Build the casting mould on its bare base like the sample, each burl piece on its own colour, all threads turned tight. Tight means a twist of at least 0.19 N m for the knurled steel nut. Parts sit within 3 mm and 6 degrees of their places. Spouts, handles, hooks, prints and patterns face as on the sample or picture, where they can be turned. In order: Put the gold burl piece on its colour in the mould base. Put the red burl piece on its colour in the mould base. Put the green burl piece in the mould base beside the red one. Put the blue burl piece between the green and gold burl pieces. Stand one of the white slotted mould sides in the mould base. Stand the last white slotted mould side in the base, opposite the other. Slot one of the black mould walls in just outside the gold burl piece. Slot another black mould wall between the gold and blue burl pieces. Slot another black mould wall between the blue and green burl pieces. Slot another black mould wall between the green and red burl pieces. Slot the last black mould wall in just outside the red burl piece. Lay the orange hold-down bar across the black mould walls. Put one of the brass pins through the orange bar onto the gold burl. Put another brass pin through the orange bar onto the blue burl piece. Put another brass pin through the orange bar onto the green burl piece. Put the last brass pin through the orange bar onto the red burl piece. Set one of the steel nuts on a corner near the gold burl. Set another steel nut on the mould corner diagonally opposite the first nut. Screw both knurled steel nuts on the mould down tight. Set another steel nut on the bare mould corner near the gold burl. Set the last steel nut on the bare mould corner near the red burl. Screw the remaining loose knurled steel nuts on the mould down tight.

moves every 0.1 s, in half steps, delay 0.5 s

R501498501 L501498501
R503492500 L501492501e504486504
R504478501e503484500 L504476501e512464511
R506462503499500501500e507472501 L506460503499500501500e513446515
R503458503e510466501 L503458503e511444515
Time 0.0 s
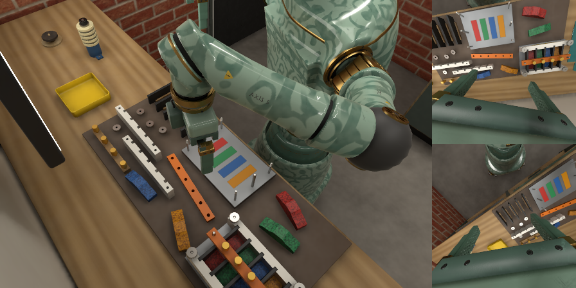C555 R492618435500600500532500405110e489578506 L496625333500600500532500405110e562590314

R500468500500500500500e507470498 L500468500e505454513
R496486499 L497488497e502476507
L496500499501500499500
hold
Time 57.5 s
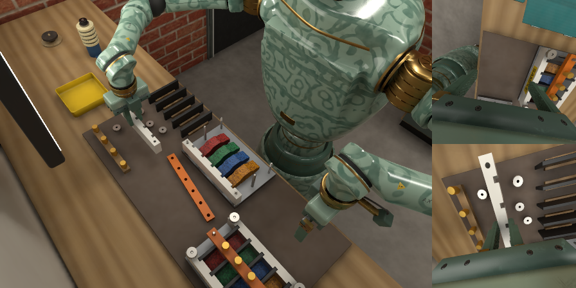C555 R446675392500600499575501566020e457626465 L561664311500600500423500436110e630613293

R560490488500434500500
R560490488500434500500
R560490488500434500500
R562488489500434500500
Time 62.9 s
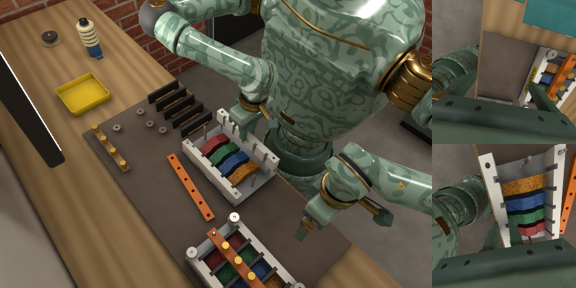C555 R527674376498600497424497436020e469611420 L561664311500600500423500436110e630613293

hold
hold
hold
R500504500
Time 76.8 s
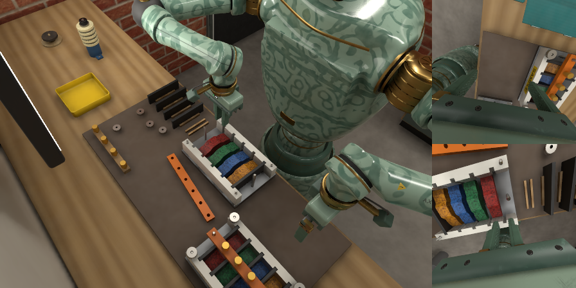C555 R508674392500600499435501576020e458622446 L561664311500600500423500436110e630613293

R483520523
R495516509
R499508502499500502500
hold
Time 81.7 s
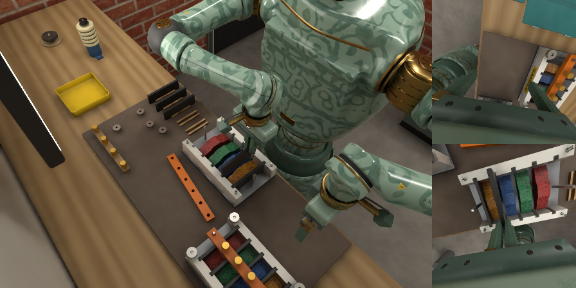C555 R528672364501600499436501577007e474621413 L561664311500600500423500436110e630613293

R502514501
R500516500
R500524500
R500532500
R500534500
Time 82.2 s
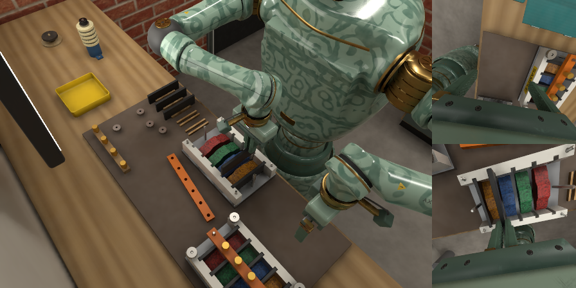C555 R528672364501600499436501577007e473621413 L561664311500600500423500436110e630613293

R502530501
R502522501
R500516503
hold
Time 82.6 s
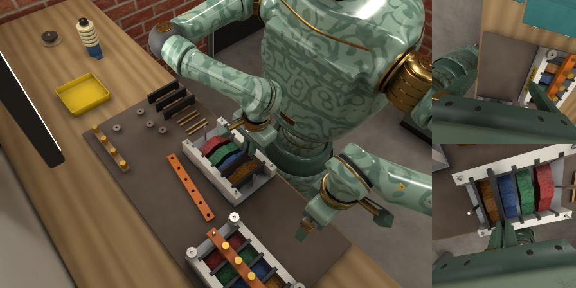C555 R528676364500600500436500577007e474623413 L561664311500600500423500436110e630613293

hold
R500500500
hold
R500500500500500500513
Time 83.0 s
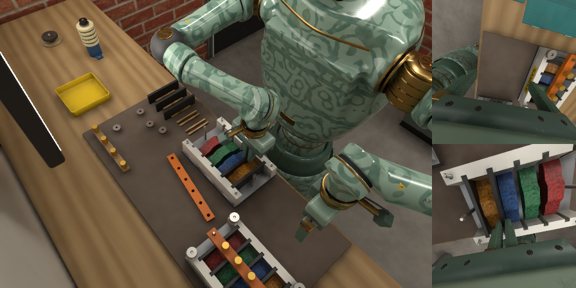C555 R528683364500600500436500577007e474627413 L561664311500600500423500436110e630613293

hold
hold
R502500501
R502498501
R502490501
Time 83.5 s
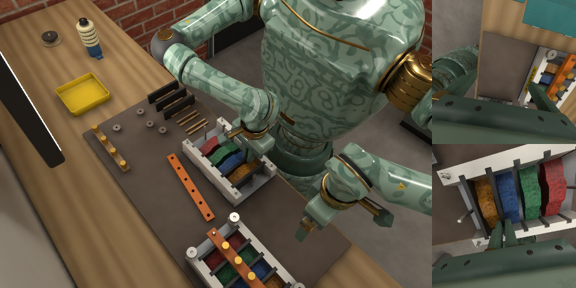C555 R528684364500600500436500577007e474628413 L561664311500600500423500436110e630613293

R500478503
R495460509
R486448517
R468458541
R450480568
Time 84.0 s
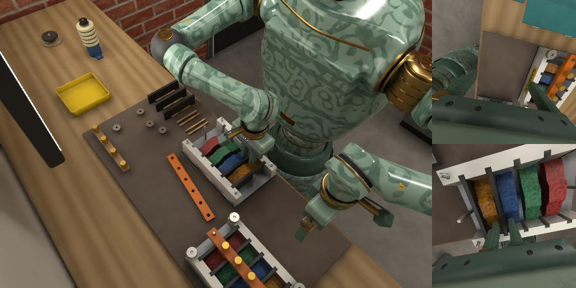C555 R528684364500600500436500577020e474628413 L561664311500600500423500436110e630613293

R440494580
R437498583
R440500583
R439502584
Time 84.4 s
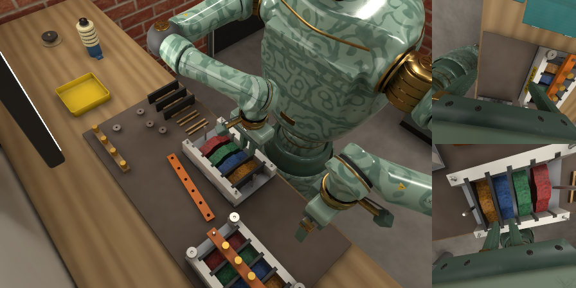C555 R526675367500600500436500577020e472623414 L561664311500600500423500436110e630613293

R437502583
R437502583
R439504584
R439504584
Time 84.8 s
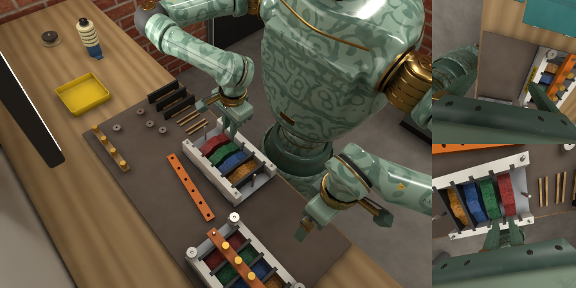C555 R513674384500600499436501577020e462621432 L561664311500600500423500436110e630613293

R437502583500500500500
R440502580
R449510569
R459516554
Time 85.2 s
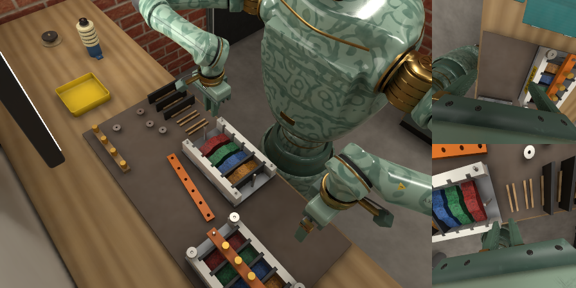C555 R500675401500600499436500577020e457620456 L561664311500600500423500436110e630613293

R476520532
R490520515
hold
hold
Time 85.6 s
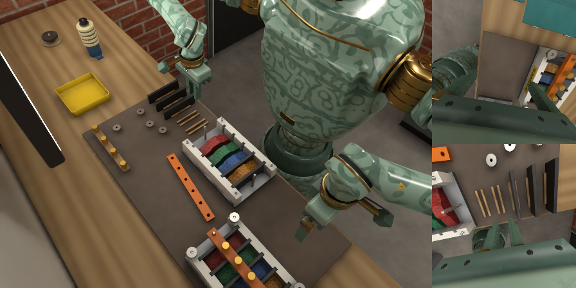C555 R487675418500600499436501577020e460618484 L561664311500600500423500436110e630613293

R500500500
hold
hold
hold
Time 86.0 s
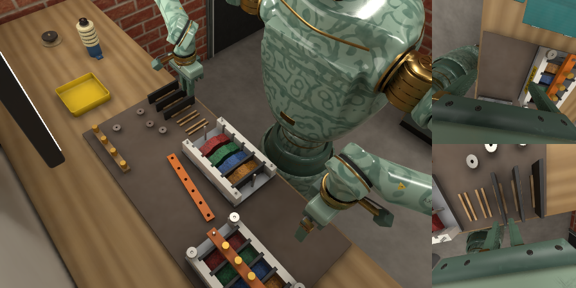C555 R482680424500600499436500577020e464619495 L561664311500600500423500436110e630613293

R501506498500500500503
R501516498
R502528501
R502534501
R502530501
R500520500500500500500
